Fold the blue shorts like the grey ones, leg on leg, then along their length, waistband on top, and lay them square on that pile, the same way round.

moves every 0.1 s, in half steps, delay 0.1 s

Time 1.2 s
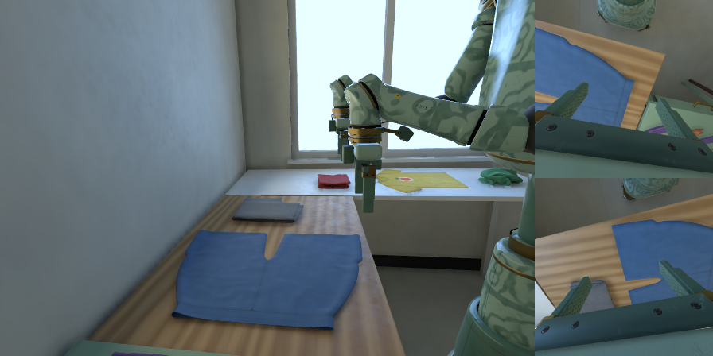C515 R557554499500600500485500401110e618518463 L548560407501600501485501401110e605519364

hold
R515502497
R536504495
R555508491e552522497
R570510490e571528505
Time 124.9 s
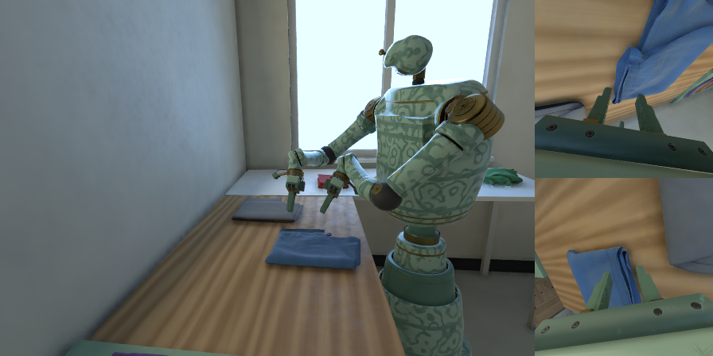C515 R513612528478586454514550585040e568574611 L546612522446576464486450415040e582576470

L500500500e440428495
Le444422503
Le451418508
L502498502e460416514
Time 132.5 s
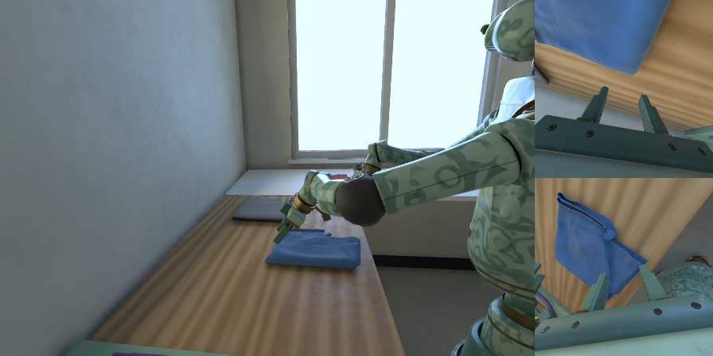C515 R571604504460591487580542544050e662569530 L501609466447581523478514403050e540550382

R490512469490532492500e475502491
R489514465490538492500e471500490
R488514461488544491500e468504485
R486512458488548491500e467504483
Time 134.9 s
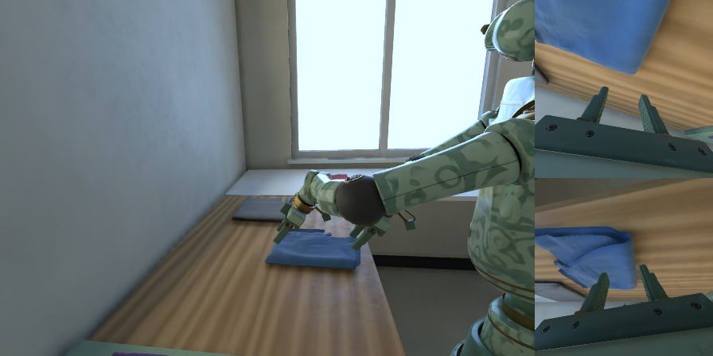C515 R556609454448582523483516403050e624568503 L501609465447581523478514403050e540550382

R500498492497506503500e497498495
hold
hold
hold
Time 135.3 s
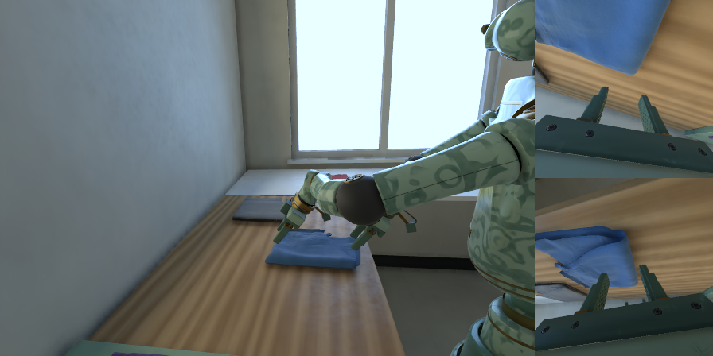C515 R555609453447581524478514403050e623568501 L501609465447581523478514403050e540550382

R493512505498498500510 L498514502500498500510
R483526511 L496528501500498502500
R481532514 L496534501500498502500
R481532512498498502500 L496534501
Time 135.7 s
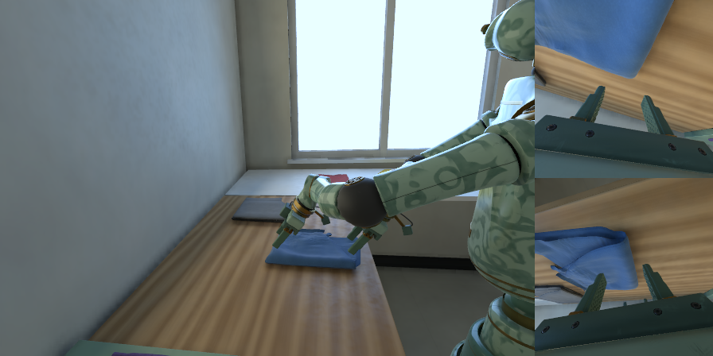C515 R553613455447581523479513403060e623568502 L501613466446581523479513403060e540552383

R481530510498496502500 L496534501500496500500
R483530511 L497532503
R490528508 L500530502
R498526502 L500526500498500502500
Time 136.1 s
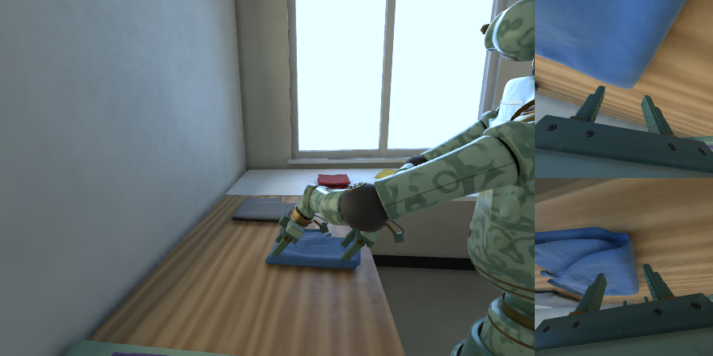C515 R549620457446581521481512403060e624569502 L500621466446581522481513403060e543556386

R500522498 L500522498
R500522498 L500522498500500500500
R500524500 L500524500
R502522498e500502500 L500522500
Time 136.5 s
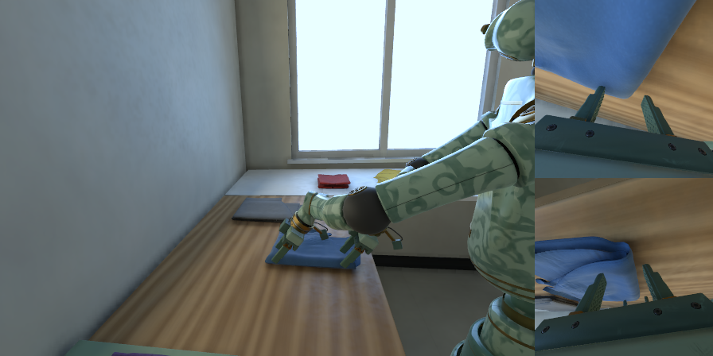C515 R549625457446581521481513403060e625570501 L499625466445581521481512403060e544558387

R502512498 L502512500
hold
R500500500498500500500
hold
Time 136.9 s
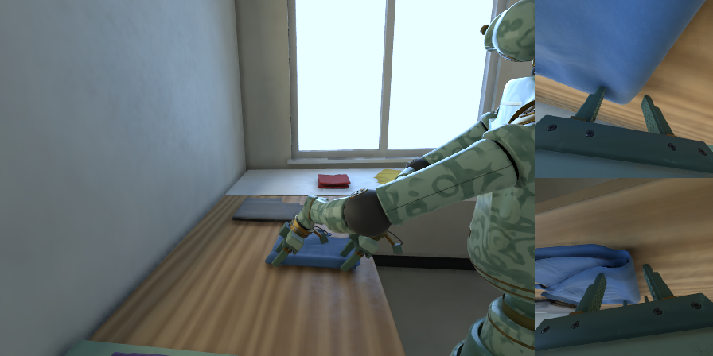C515 R549627457446581521481512403060e624570500 L500628466445581521481512403060e545559388

hold
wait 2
R502502498 L502502500
hold
R500504500
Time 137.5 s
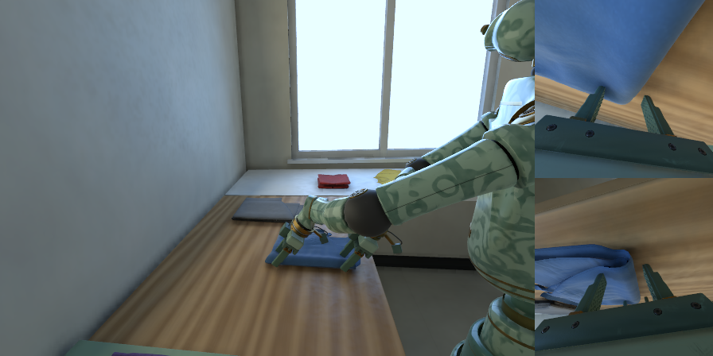C515 R549627457446582520481512403060e625570500 L500628466445581521481512403060e545559388

R500504500 L500500500
R500504498 L500502500
R500504498
R502504500 L500502498
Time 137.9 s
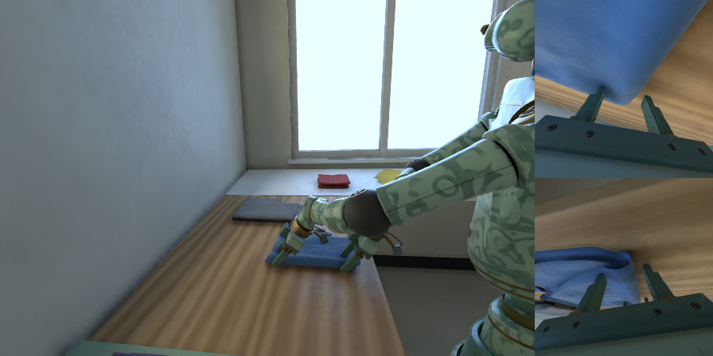C515 R549628457446582521481512403060e625571500 L500629466445581521481512403060e545560388

R502504500 L500502498
hold
R500502500 L502502500
R500502500
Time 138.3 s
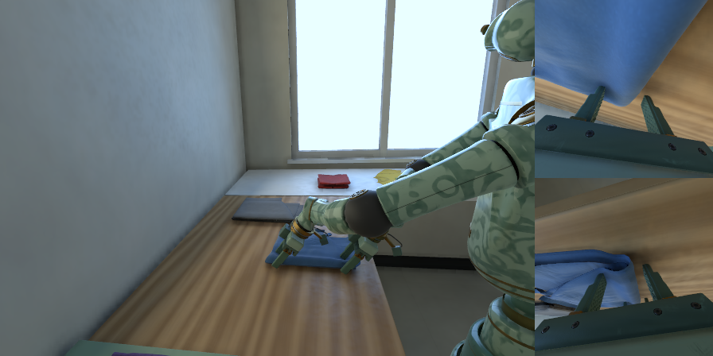C515 R549629457446581520481512403060e625571500 L500629466445581521481512403060e545560388

L500502500
R500502500
hold
hold
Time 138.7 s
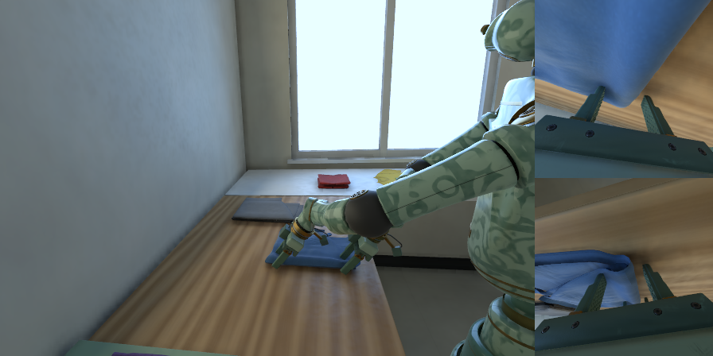C515 R549629457446581521481512403060e625571500 L500630466445581521481512403060e546560388

R502502500
L500500500
R500502500500500500500 L500502500
hold
R500504500
L500502500
hold
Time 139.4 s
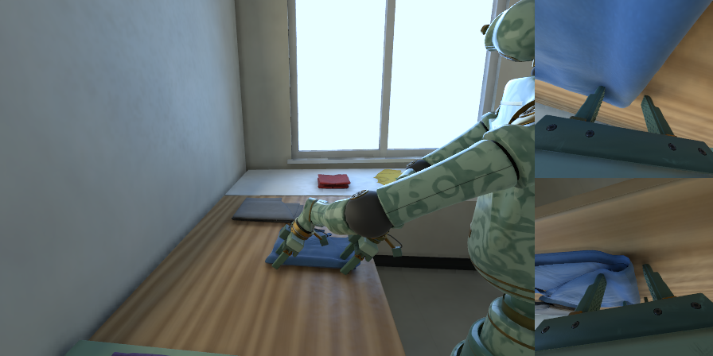C515 R549630457446581521481512403060e625571500 L500630466445581521481512403060e546560389

R500502500500500500495 L500502500500500500495
R502502502 L502502502
R502504502500500500495 L502502502500500500495
R501504504 L501502504
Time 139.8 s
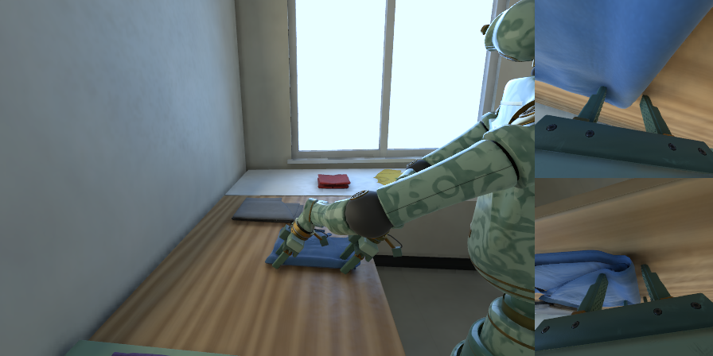C515 R549630457445581521481513403055e625571500 L500630467445581521481513403055e546560389

R501502504500500498495 L501502504500500498495
R503502507 L501502506
R501504506500500500494 L501504506502500500494
R501504506502500500500 L503502507502500500500
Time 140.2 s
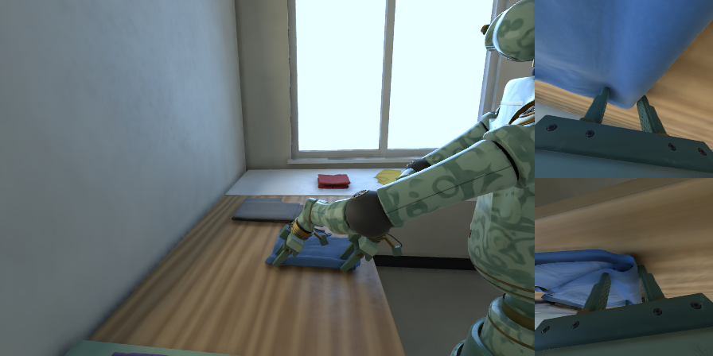C515 R549629459446581522481514403039e625571500 L500630468446581522481514403039e546561390

R501504506502500498495 L501502504502500498495
R500504508502502498500 L501502506
R502502509502502498495 L501504506502500498495
R502504509502500498500 L503502507
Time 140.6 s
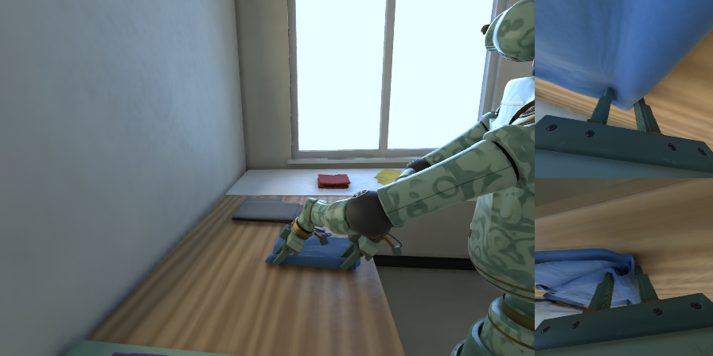C515 R549629459446581523481515403034e625571500 L500630469446581523481515403034e546561390

R502504509502500498494 L501502506502500498495
R502502509 L501502506504500499500
R502504509502500498495 L501502506504500499494
R502504509504500499500 L500502508
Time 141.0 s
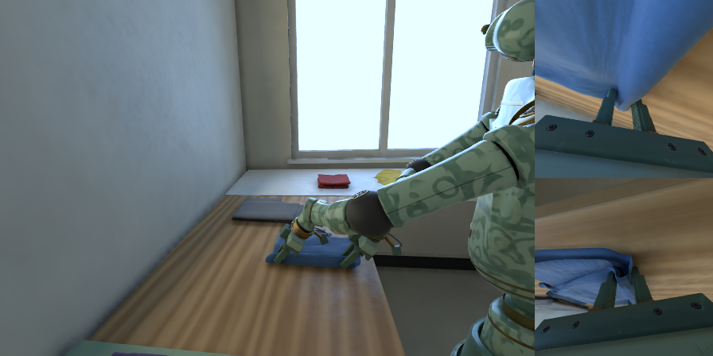C515 R549629461446580525481517403025e625571501 L500630470446581525481518403025e546561390

R502504509504500499493 L500502508502502500494
R502504509 L500502508504500499500
R502504509502502498492 L501504506504500499492
R502504509502502498492 L501502504502500498492
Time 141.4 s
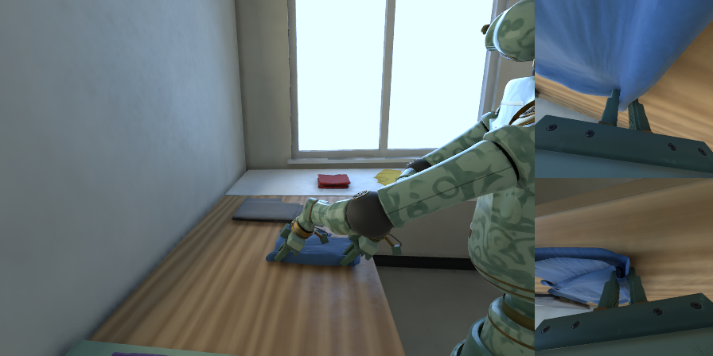C515 R550629462446580527481520404011e625571501 L500630471447580527481520404011e547561390

R503506507500500498494 L502504502500500500494
R501506504500500498494 L500504502500500500494
R501506504500502498495 L500504502500502500495
L500504500498500498495
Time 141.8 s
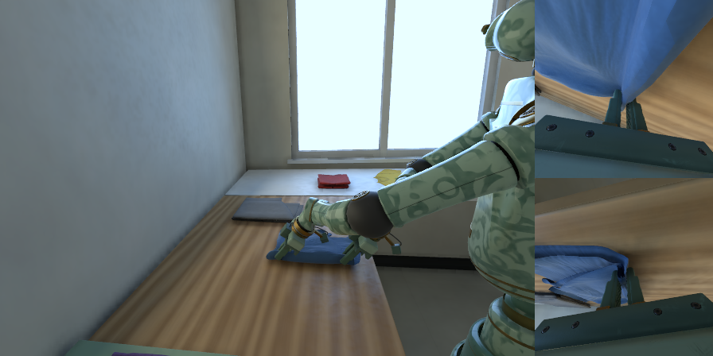C515 R550628462446579528481521404010e625571501 L501629472446580528481521404009e547561390

L500504500498500498500
hold
hold
hold
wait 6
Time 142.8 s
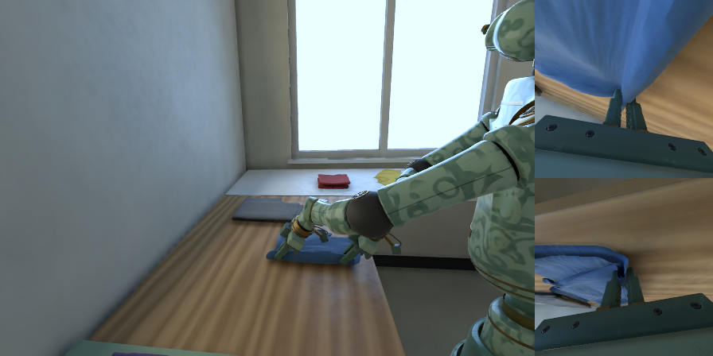C515 R550628462446580528481521404010e625571501 L501629472447580528481521404009e546561390

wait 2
R502498509500500498500 L501498504
R501492513501498496500 L500492508
R501488515 L502488511
R503484515 L502482511500498500500
R504476519 L503474517502498500500
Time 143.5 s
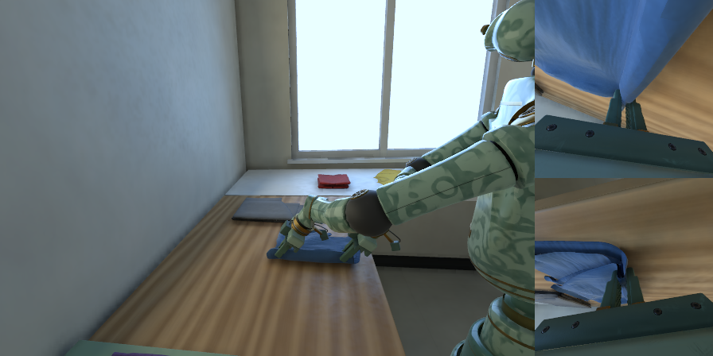C515 R550627464447580527482521404010e626570503 L501628473447580528481521404008e546560391

R504468528 L505466526504498501500
R504464531500498500500 L506462530504498501500
R504464529 L506462532504500501500
R504464528e504478529 L504464529506500501500
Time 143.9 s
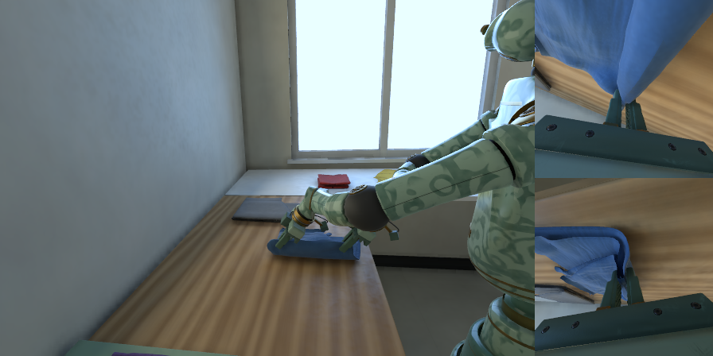C515 R551621469447580527483521404010e627568508 L502621478447580528483523404008e546559394

R504464529 L504464528506498499500
R506464530 L506464528506498499500
R506464528500498500500 L506464530
R506464530 L506462530504500501500e500480520
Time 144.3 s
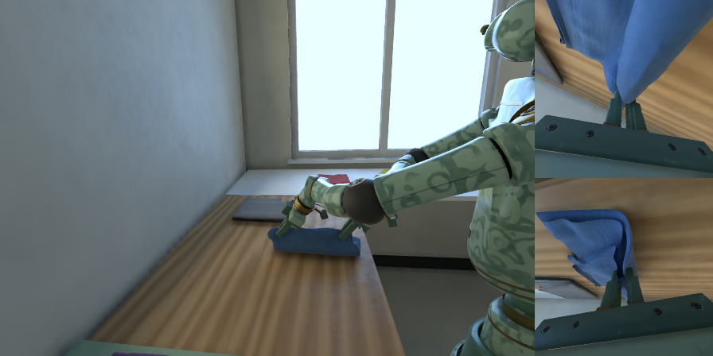C515 R551613475447580527483521404010e629563514 L503614484447579531484526405008e546556397

R504466528 L505466526506500501500
R503480517 L501478515
hold
hold
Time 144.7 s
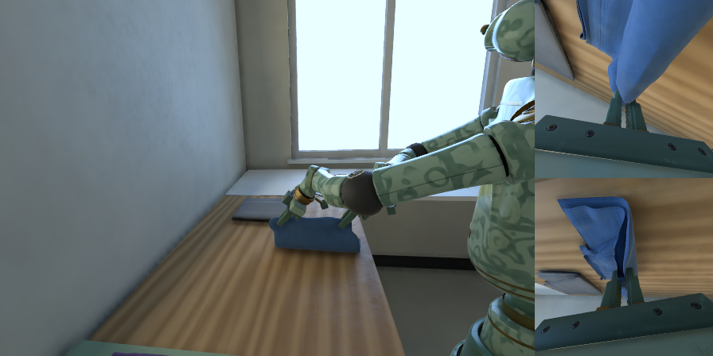C515 R552607481447580526484521404010e631560519 L504607489446577533483529406008e546553400

R500498498
hold
hold
R503482515 L505482515502498500500
R506464530 L506464530504498501500
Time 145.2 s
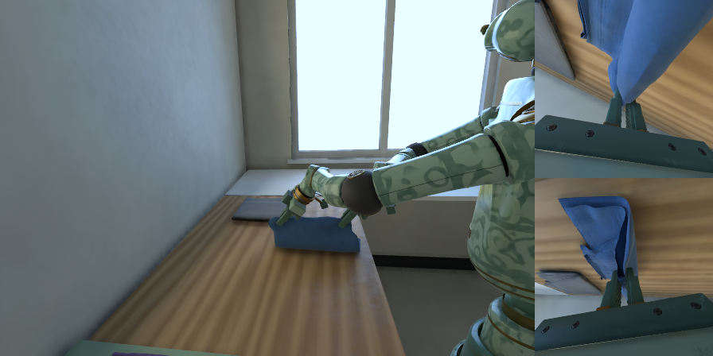C515 R552606481447581526484521404010e631560519 L504607489446577533484529406008e546553400

R508456539 L508454539506500501500
R509458537502500498500 L509456537506500501500
R507458536 L507456534506500499500
R507458534 L507456536506500499500
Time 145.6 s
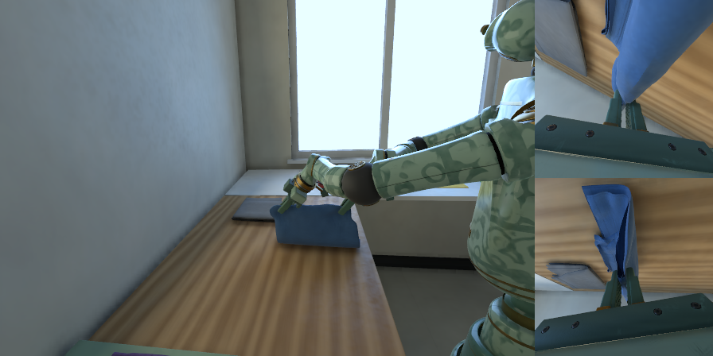C515 R554596490447581527484522404010e634554526 L505597498446576537484533407008e548549407

R507456536502500500500 L507458536506500501500
R506458538e515468526 L509456537506500501500
R507458536 L507456534506498501500
R507458534502500500500 L507456534508498502500
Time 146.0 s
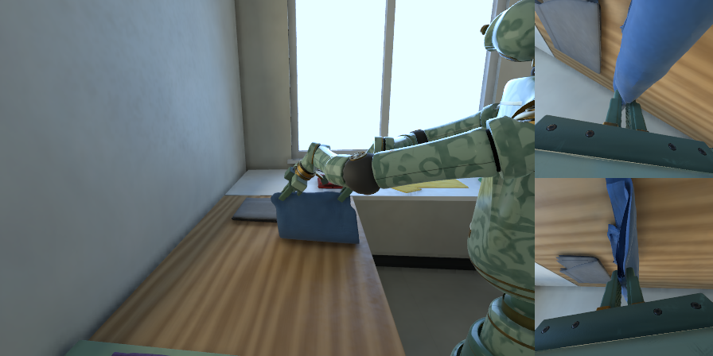C515 R555588497447580527484522404010e637550530 L506589505446575539484537408008e550546412

R506460532 L507460532
R504462528 L506462528506500499500
R505464524 L503462525506500499500
R505464524 L505464526506500501500e510474521
